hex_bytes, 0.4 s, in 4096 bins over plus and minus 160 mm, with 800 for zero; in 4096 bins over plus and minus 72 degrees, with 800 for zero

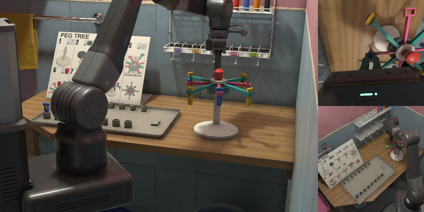R 214 413 1664, -1 100 -4, -7 -4 -100, 10. Base. Camera 609, 0 31 95, 100 -1 0

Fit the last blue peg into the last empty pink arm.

8018007E3800800800C86800800800
